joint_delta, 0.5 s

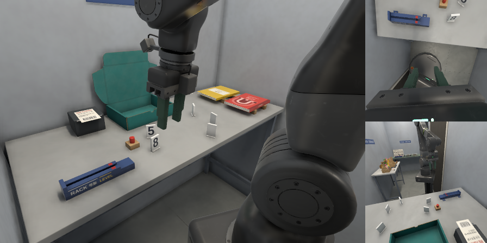R joints -45 -1 118 0 57 8, 293 139 245, 8 7 -99, 60 -80 -1, 41. Torso joints 489. Camera -111 239 448, 85 -28 -45, -29 -96 4

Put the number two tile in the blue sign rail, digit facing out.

R752609468566411052500
